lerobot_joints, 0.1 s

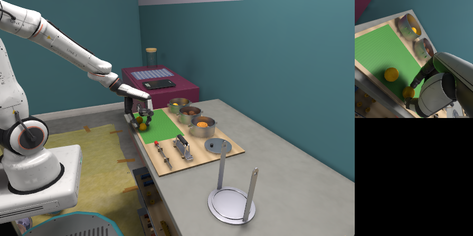R joints -41 -8 137 -73 48 59, 461 171 43, 8 -33 -94, 99 12 4, 12, tips 21 41 176, 22 88 178, 9 62 101, -14 57 90, -30 56 81. Torso joints 374. Base. Camera 348 -704 508, 27 85 -45, 95 -30 0
{"j1.pos": -41.2, "j2.pos": -7.5, "j3.pos": 137.0, "j4.pos": -73.2, "j5.pos": 48.5, "j6.pos": 59.5, "grip.pos": 9, "thumb_x.pos": 21.1, "thumb_y.pos": 41.4, "thumb_z.pos": 176.1, "index_x.pos": 22.1, "index_y.pos": 88.0, "index_z.pos": 177.6, "middle_x.pos": 9.3, "middle_y.pos": 61.6, "middle_z.pos": 101.4, "ring_x.pos": -14.0, "ring_y.pos": 57.2, "ring_z.pos": 90.0, "little_x.pos": -30.1, "little_y.pos": 56.4, "little_z.pos": 80.9, "t1.pos": 373.8, "forward.pos": 0.0, "left.pos": 0.0, "turn_left.pos": 0.0}

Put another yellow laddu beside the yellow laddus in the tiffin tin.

{"j1.pos": -41.2, "j2.pos": -7.5, "j3.pos": 137.0, "j4.pos": -73.2, "j5.pos": 48.5, "j6.pos": 59.5, "grip.pos": 0, "thumb_x.pos": 21.4, "thumb_y.pos": 46.6, "thumb_z.pos": 174.8, "index_x.pos": 22.7, "index_y.pos": 83.0, "index_z.pos": 176.2, "middle_x.pos": 9.3, "middle_y.pos": 61.6, "middle_z.pos": 96.9, "ring_x.pos": -14.0, "ring_y.pos": 57.3, "ring_z.pos": 86.1, "little_x.pos": -29.7, "little_y.pos": 57.3, "little_z.pos": 78.0, "t1.pos": 373.9, "forward.pos": 0.0, "left.pos": 0.0, "turn_left.pos": 0.0}
